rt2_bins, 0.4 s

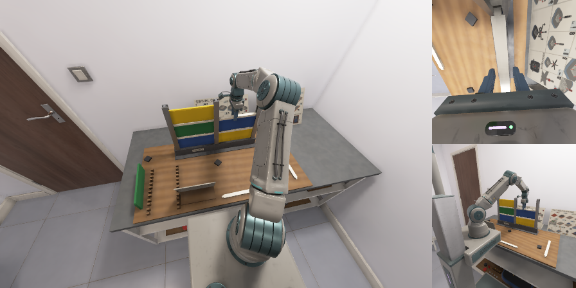R 671 -116 295, -1 0 -100, 100 1 -1, 36. Base. Head -11 49. Camera 0 135 855, 64 -13 -76, -20 -98 0

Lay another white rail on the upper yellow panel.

0 127 128 151 128 128 128 172 128 128 128 128 128
